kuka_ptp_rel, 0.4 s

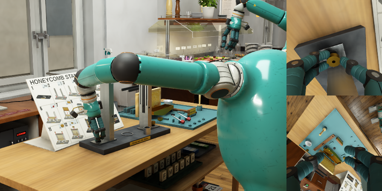R joints 129 94 -79 100 -63 98 62, 428 -320 367, 26 15 -95, -90 40 -19, 38, tips 0 -28 145, 12 27 147, -12 27 147. L joints 64 99 -64 93 -66 72 -5, 421 465 54, 3 -23 -97, 97 -21 8, 18, tips 0 19 145, 12 -16 146, -12 -17 146. Torso joints 469. Base. Camera -743 1211 480, 75 -63 -19, -64 -77 0

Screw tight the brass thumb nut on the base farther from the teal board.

R: PTP_REL {A1 0.07, A2 0.01, A3 0.04, A4 0.05, A5 0.01, A6 0.05, A7 0.07}
L: PTP_REL {A1 -1.28, A2 0.09, A3 1.50, A4 0.16, A5 -0.14, A6 0.13, A7 -12.50}
L: GRIP(25.0)
L: SET_thumb({thumb_x 0.0, thumb_y 7.8, thumb_z 2.0})
L: SET_index({index_x 0.0, index_y -6.0, index_z 1.0})
L: SET_middle({middle_x 0.0, middle_y -7.6, middle_z 1.0})
